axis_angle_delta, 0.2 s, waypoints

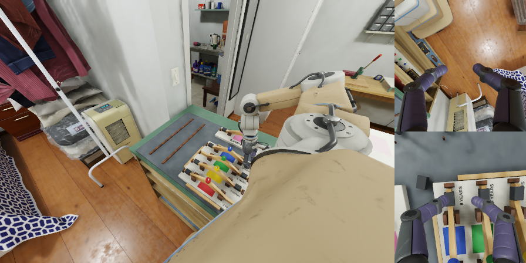R 121 -514 90, -29 2 -96, 1 100 2, 36, tips 0 -26 146, 0 26 147. L 374 249 228, -1 0 -100, 39 92 0, 41, tips 0 29 146, 0 -29 146. Base. Head -48 43. Camera 72 -63 649, 49 -55 -68, -75 -67 0

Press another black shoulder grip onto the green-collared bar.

right position: -1.9 -5.8 -0.2; rotation: -0.15 -0.82 -0.55 12.8; gripper: 3.5; thumb: 0.0 0.0 0.0; index: 0.0 0.1 0.0
left position: -0.1 -0.1 0.0; rotation: -0.97 0.25 -0.01 0.4; index: 0.0 -0.1 0.0
base: 0.0 0.0 0.0
